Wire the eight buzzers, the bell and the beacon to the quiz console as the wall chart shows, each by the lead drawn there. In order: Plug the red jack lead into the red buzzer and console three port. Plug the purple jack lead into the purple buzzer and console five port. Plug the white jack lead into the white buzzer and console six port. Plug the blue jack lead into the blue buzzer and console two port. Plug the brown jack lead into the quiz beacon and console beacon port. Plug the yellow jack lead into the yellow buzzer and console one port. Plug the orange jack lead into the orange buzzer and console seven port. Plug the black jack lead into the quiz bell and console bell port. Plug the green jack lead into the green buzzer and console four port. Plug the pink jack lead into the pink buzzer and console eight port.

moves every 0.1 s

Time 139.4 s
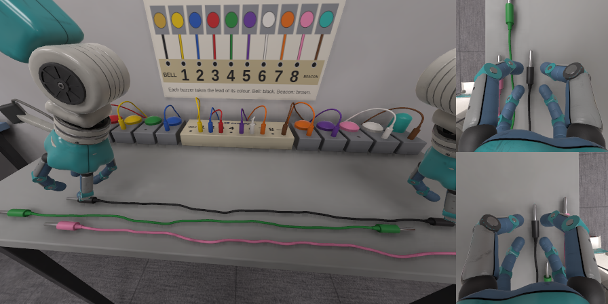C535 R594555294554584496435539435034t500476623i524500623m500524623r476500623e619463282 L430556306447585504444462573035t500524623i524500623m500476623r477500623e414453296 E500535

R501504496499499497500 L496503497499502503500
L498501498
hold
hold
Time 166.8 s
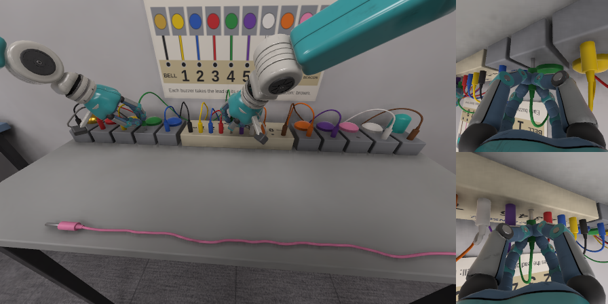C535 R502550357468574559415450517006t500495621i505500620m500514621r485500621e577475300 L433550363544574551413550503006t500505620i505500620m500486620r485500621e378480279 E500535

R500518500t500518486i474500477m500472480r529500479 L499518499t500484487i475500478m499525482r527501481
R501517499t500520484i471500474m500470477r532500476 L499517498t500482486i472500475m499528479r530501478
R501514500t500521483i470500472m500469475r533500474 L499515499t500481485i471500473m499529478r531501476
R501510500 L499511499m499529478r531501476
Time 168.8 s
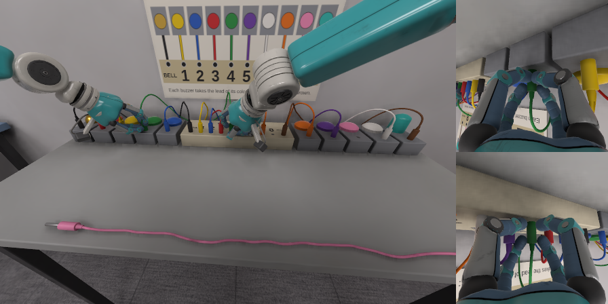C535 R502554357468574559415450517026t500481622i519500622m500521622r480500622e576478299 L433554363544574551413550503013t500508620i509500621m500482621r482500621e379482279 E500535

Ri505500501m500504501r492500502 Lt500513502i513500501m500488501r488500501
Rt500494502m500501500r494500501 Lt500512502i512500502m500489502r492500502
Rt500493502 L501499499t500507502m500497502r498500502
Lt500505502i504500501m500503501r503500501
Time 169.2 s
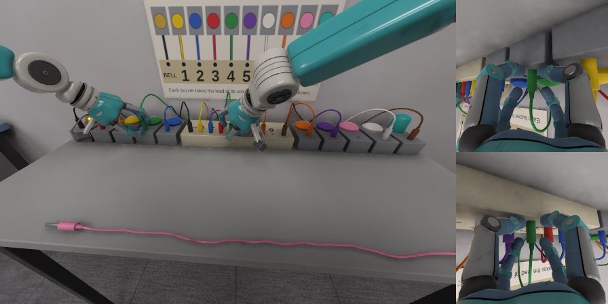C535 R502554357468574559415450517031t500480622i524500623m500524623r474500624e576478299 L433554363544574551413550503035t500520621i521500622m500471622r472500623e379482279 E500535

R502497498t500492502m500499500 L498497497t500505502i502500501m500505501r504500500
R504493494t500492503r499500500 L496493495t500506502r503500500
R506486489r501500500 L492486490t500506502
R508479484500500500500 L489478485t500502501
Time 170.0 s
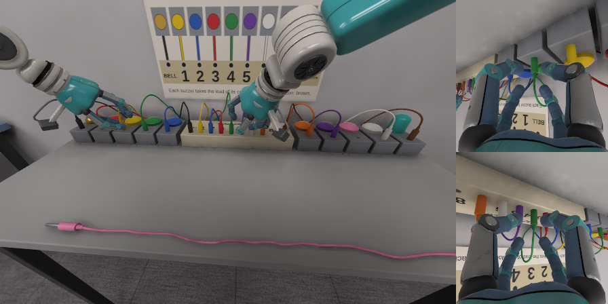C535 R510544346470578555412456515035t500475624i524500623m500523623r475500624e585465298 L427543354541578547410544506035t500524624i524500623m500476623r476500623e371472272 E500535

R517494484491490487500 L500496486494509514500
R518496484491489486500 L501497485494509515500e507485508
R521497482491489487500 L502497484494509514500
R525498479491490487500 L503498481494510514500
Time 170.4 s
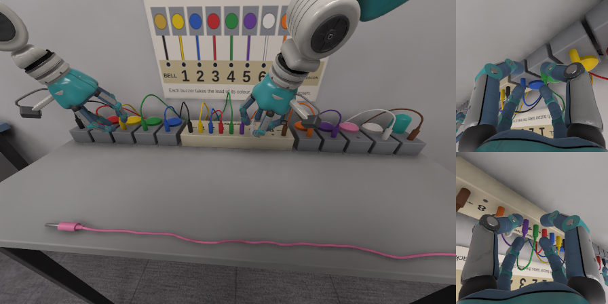C535 R518543339480589540403475505034t500476623i524500623m500523623r476500624e586454297 L427543347529589535404525515035t500524623i524500623m500476623r476500623e373466274 E500535

R531500475491490487500 L502501477494510514500
R536502471492490488500e512485493 L502502473494509514500
R540504468492491488500 L503503470495508514500
R542504466492491487500 L503504468495508514500
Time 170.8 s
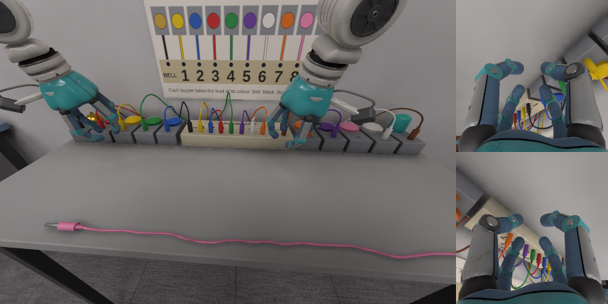C535 R534544327492596527400494493034t500476623i524500623m500523623r476500624e592447294 L428544336513596524404506527035t500524623i524500623m500476623r476500623e375463276 E500535

R542504466492490488500 L503504469494509513500
R542505465491490488500 L502505468494509513500
R542505465491491488500e514492492 L503504468495508513500e510494506
R542505466492491487500e512491492 L503504468494508513500
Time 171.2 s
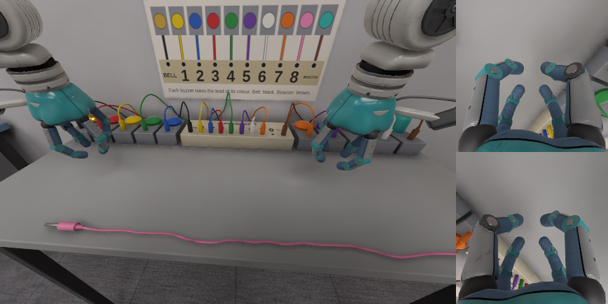C535 R553547312507599514403510479034t500476623i524500623m500523623r476500624e599443290 L429547322496599515408491539035t500524623i524500623m500476623r476500623e377461278 E500535

R542505467492491488500e514496492 L503504469494509513500
R542505466492491488500e520506491 L503505468494509513500
R542505466492491488500e527513489 L503504469495509513500
R542505465492490488500e529515487 L503505468495508513500
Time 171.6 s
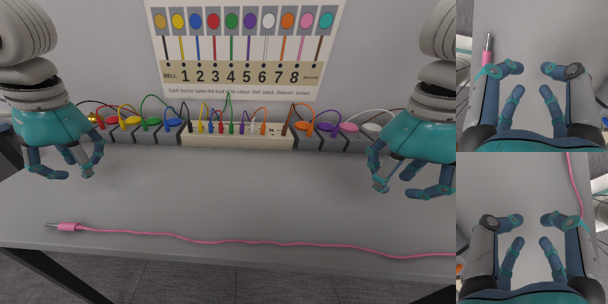C535 R572549297523597505410523463034t500476623i524500623m500523623r476500624e609445285 L430549309479597509418477552035t500524623i524500623m500476623r476500623e383460283 E500535

R540505467492490487500e526517488 L503505469494508514500
R539505468492491487500e523519488 L502505470494509514500
R533506474492491487500e514517494 L502506476494509514500
R525507479492490487500e503516502 L502507481494509514500
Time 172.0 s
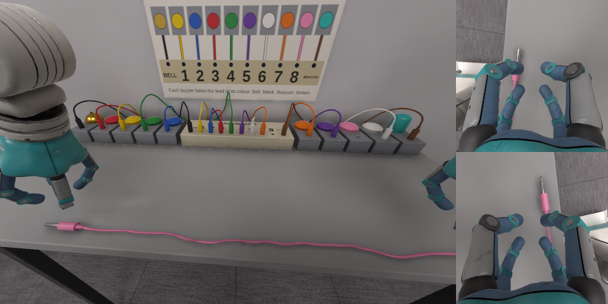C535 R588552284540592498422534448034t500476623i524500623m500523623r476500624e618452280 L430552297460591505431466564035t500524623i524500623m500476623r476500623e392463289 E500535

R517508485492491488500e497517507 L502508486495508513500
R512509489493492489500e494519509 L501509490495508511500
R509508492495494492500 L501508492496506509500
R506506494497496495500 L500506494498503505500
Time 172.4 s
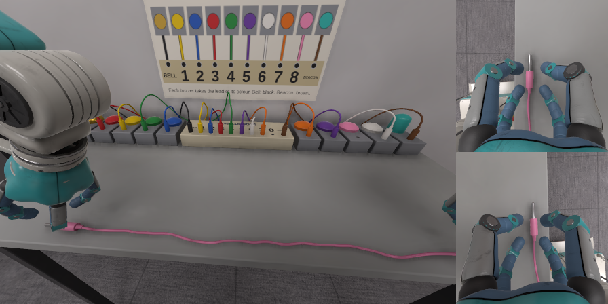C535 R595555279554584495435539435034t500476623i524500623m500523623r476500624e616459283 L430556292445584504445461574035t500524623i524500623m500476623r476500623e402468294 E500535

R503502496 L500503496499501502500
R501500498
hold
hold
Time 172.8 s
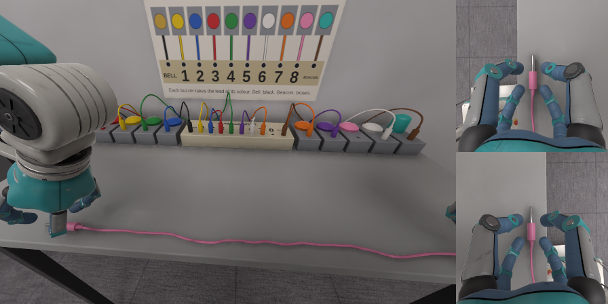C535 R596556279556583495436539434034t500476623i524500623m500523623r476500624e616460284 L431557291444583503446461575035t500524623i524500623m500476623r476500623e403469295 E500535

L500499500
R500503499 L500502500
R500507499 L501506500501500500500
R500512500500499500500 L501511500
R500515500 L501514500
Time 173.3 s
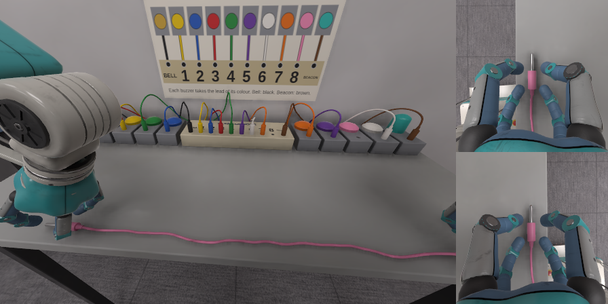C535 R596560279556583496437539433034t500476623i524500623m500523623r476500624e615462285 L431560291444583504446460574035t500524623i524500623m500476623r476500623e404471295 E500535

R500515499 L500514500
R500513499 L500512499
R500509500 L500508500
R500506499e503510498 L500506500
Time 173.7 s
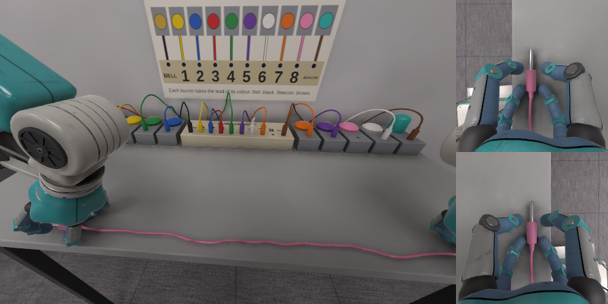C535 R596565279556583496437540433032t500476623i524500623m500521622r479500622e614467286 L431565292444583504446460574033t500524623i524500623m500479622r478500622e405475295 E500535

Rm500503501 L500505499500500499500
R501504499500500500500m500505502r495500502 Lm500496502r496500502
Rm500506503r493500503 L499503499m500494503r494500503
Rm500508503r492500503 Lm500493503r493500503
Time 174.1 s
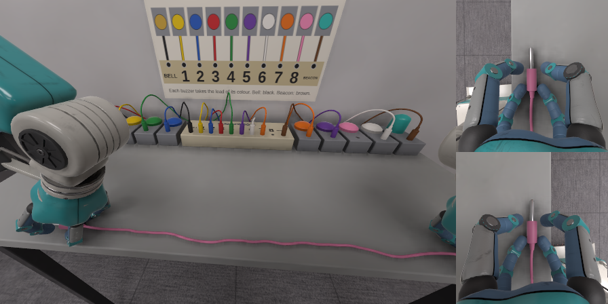C535 R596565279556583496437540433030t500476623i524500623m500519621r481500621e615468286 L431565292445583504446460574030t500524623i524500623m500481621r481500621e405475295 E500535

Rt500505500i496500500m500502503r498500503 Lt500495500i496500500m500499503r499500503
Rt500506500m500500502r501500502 Lt500494500i495500500m500501502r501500502
Rt500506500i495500500 Lt500494500i495500500m500502502r501500502
Rt500506500i495500500m500504502r496500501 Lt500494500i495500500m500497501r497500501
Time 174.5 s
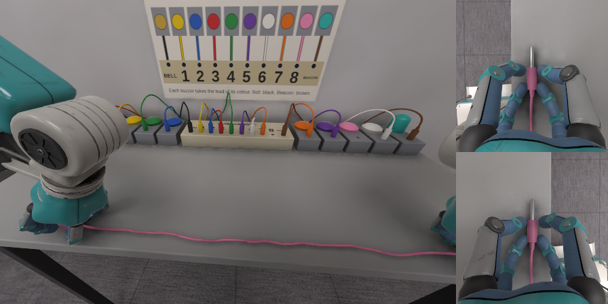C535 R595566279556583496437539433022t500482623i520500623m500517621r483500622e615468286 L431565292445583504446460574022t500518623i519500623m500483622r483500622e405475295 E500535

Rt500506500i495500500 Lt500494500i495500500
Rt500506500i495500500 Lt500494500i495500500
Rt500506500i495500500 Lt500494500i494500500
Rt500506500i495500500r496500502 Lt500494500i494500500
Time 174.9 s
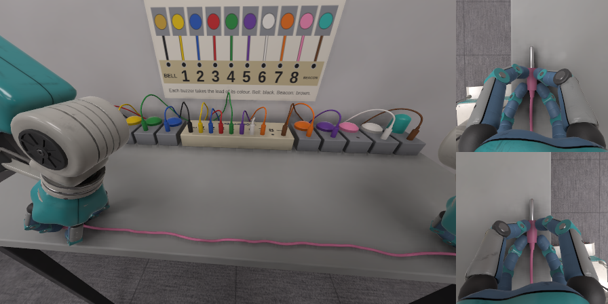C535 R595566279556583496437539433015t500488624i514500623m500517621r483500621e615468286 L431565292445583504446460574015t500511624i514500624m500483622r483500621e405475295 E500535

Rt500501499i495500500 Li494500500
Rt500500499i495500500 Lt500500499i494500500
Ri495500500 Lt500492495i490500494m500506498r505500498
Rt500513494i486500492m500490496r510500496 Lr506500498
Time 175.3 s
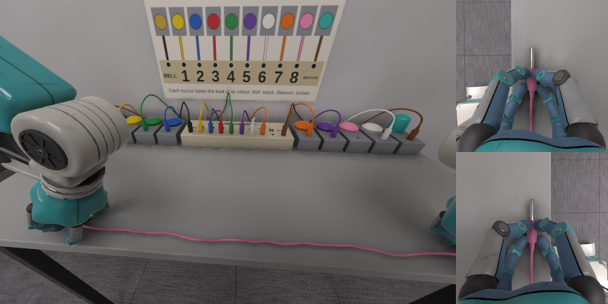C535 R595566279556583496437540433015t500488623i512500624m500517621r483500621e615468286 L431565292445583504446460574013t500510623i512500624m500483622r483500621e405475295 E500535

Rt500522486i472500479m500477486r524500486 Lt500493497
Rt500528479i463500465m500467475r533500474
R501502500t500525482i466500470m500471480r529500479
R500499500i468500472 L500498499i491500496
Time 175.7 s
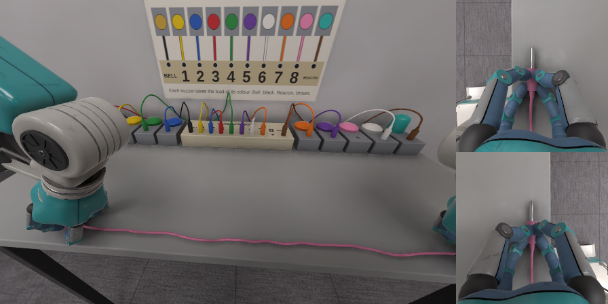C535 R596565279557582496437540433006t500496620i507500620m500515621r485500621e615468286 L431565292444583504446460574013t500509623i511500623m500483622r483500621e405475295 E500535

R499494500m500471478r529500478 L501492499
R498486500t500520484r530500477 L502484499
R497478499t500517487i473500477m500472480r527500480 L503477499t500495497i494500496m500508496r506500497
R496476499t500512492i478500484m500478486r521500486 L503476499t500494497i493500496r507499497
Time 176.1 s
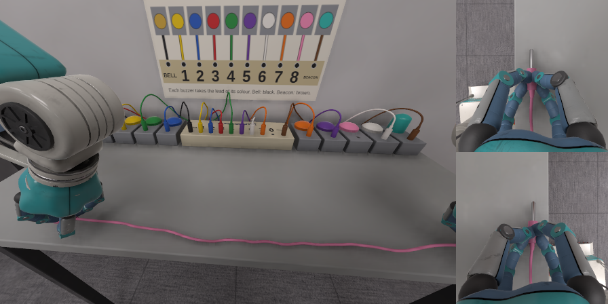C535 R595559279556583496437540433003t500498619i506500620m500515621r486500621e616464285 L432558292445583504446460574010t500507622i507500621m500484622r484500621e404471295 E500535

R495479500 L504479499t500493496i492500495m500510495r508499496
R497487500 L503487500t500493496i491500495m500510495r510499496
L501495500t500492495i490500494m500512494r511499495
Lt500491495i488500493m500513494r512499494
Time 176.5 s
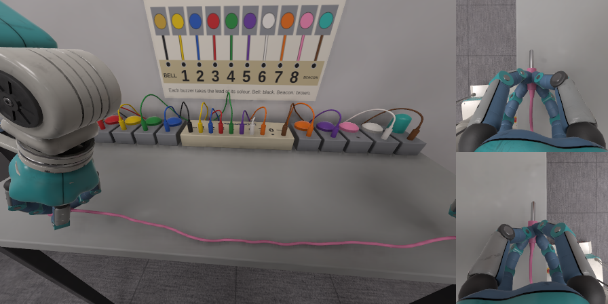C535 R594555279556583496437540433004t500498619i507500621m500515621r486500621e616460284 L433554292445583504446460574008t500506622i506500621m500484621r484500621e404468295 E500535

Lt500491494i487500492m500514493r513499493
Lt500490494i486500492m500515493r514499493
Lt500489493i486500491m500516492r515499492
Li485500490m500517491r516499491
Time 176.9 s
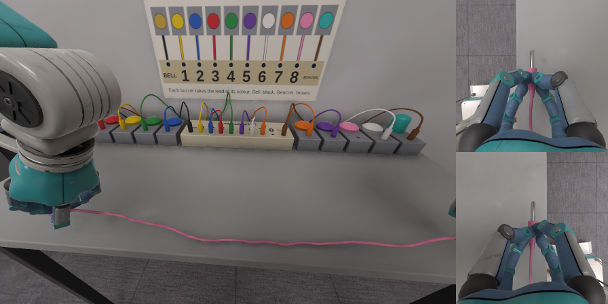C535 R594555279556583496437540433003t500498619i507500621m500515621r486500621e616460284 L433554292445583504446460574007t500505621i506500621m500485621r485500621e404468295 E500535

Lt500488492i484500488m500518489r517499490
Lt500487492i483500488m500519489r518499490
Lt500486491i482500487m500520488r519499489
Lt500486490i481500486m500521487r520499488
Lt500485489i480500485m500522486r521499487
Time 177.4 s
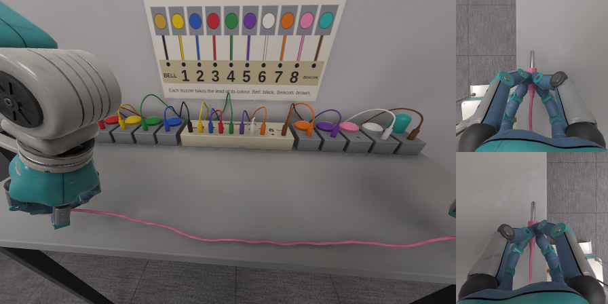C535 R594555279556583496437540433003t500498619i507500621m500515621r486500621e616460284 L433554292445583504446460574007t500505621i505500620m500485621r485500621e404468295 E500535

R500497501501500501500 L502497501t500484489i479500484m500523485r522499486
R500493505501501502500 L505493504501499498500r523499486
R501486512503502504500 L511486510502497496500t500484489
R502479519504504506500 L517480517503495494500
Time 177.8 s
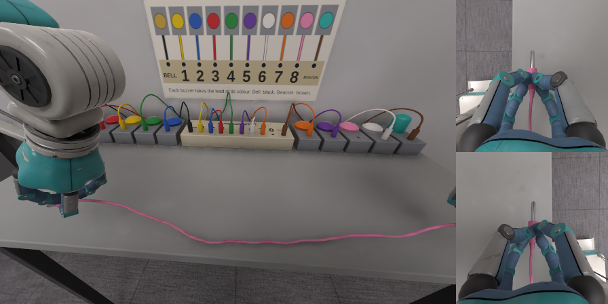C535 R594551283552585498434539436004t500498619i507500621m500515621r486500621e619457282 L436551295448585504442461572006t500505621i505500620m500485621r485500621e404466295 E500535

R502473524505505509500 L523474523504494492500
R502468529507506510500 L528468528505493490500
R502465533508507511500t500512491 L531465530506492489500
R502465533507507511500 L531465530506492488500e505481499
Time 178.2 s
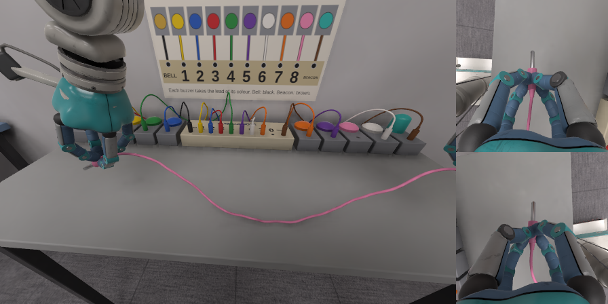C535 R594538296538592502423533446004t500498619i507500621m500515621r486500621e626447271 L449537307461592506430466562006t500505621i505500620m500485621r485500621e405458295 E500535

R502464533507507511500e511482477 L531465531506492488500e508482501
R502464533507507512500e509485480 L531465531505492489500
R502465532508507512500e508489482 L532466530505492489500
R502467532508507512500 L533467530506492488500
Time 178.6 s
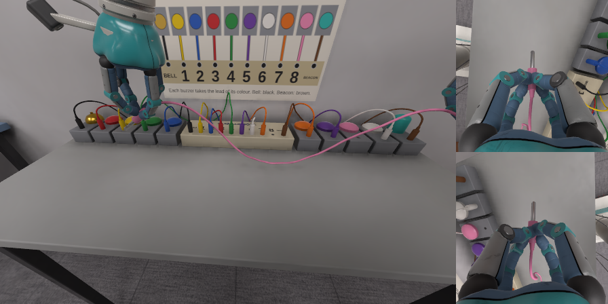C535 R594523311522597509412524458004t500498619i507500621m500515621r486500621e631441262 L463523321476597509417475550006t500505621i505500620m500485621r485500621e409452295 E500535

R502469531508507512500 L534470528506492487500
R502472530509508513500 L536473526507491487500
R502476528509508513500 L538476525507490487500
R502479526509509514500 L539477524507490486500
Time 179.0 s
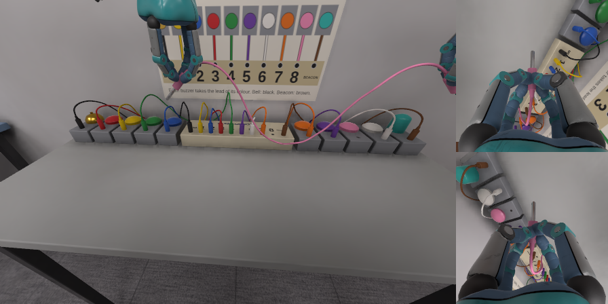C535 R595512324505598519405511471004t500498619i507500621m500515621r486500621e633440257 L479512333493598516408488536006t500505621i505500620m500485621r485500621e416450296 E500535

R501481526509509514500 L540479523507490485500
R501481526510509514500 L539480523507490485500t500483487i477500482m500525483r524499484e521498503
R501481526510509515500 L540480523508490485500t500484489i479500484m500523485r522499486e522497502
R501481525510509515500 L540480523508490486500t500483487i477500482m500525483r524499484
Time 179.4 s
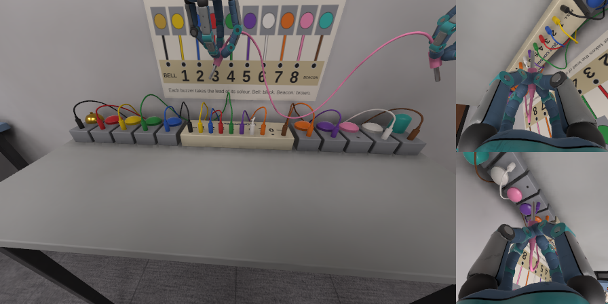C535 R594505336487593533401492485004t500498619i507500621m500515621r486500621e635440255 L497504344511596527402506522006t500505621i505500620m500485621r485500621e424449297 E500535

R501483526510508514500 L541482523507490485500t500481485i474500478m500528479r527499481
R501485526509508514500 L540484523507490485500t500483487i477500482m500525483r524499484
R501489527509509515500e500502502 L538488523507490485500t500481485i474500478m500527480r527499481
R502493527510509515500 L538492524508490485500t500479483i472500475m500530476r530499478
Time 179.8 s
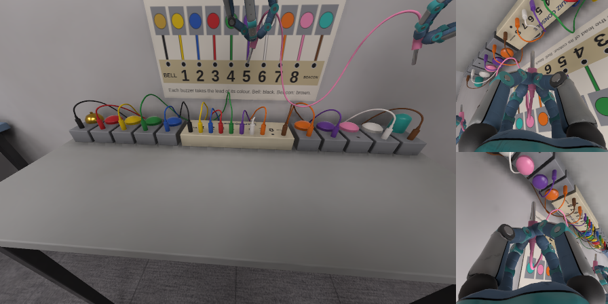C535 R595499348473584548404472495004t500498619i507500621m500515621r486500621e635442256 L514498354527588539404526508006t500504621i505500620m500486621r485500621e436451298 E500535

R501497528510509514500 L536498525508490486500t500478482i471500473m500531475r531499476
R501503527509508514500 L535503524507490486500
R501509524508507512500 L531509521506491487500
R501516519507506510500 L525516517505493490500
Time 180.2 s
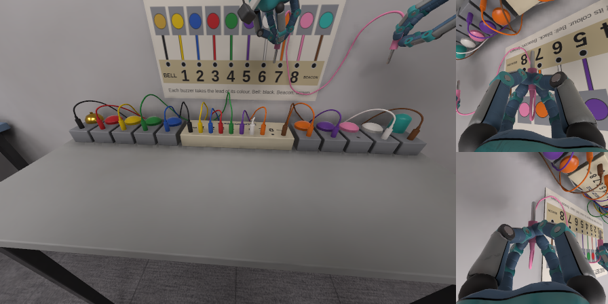C535 R595502360465571561411454501004t500498619i507500621m500515621r486500621e635447259 L528501365536578551410543498005t500504621i505500620m500486621r486500621e448457297 E500535

R500526512505505507500 L517526511504495493500e517517498
R500535506503503504500 L510535505503497495500
R500542500502501502500e499517509 L504541500t500483487i476500481m500525482r525499483
R499545496 L501546496t500485489i479500484m500522485r522499486
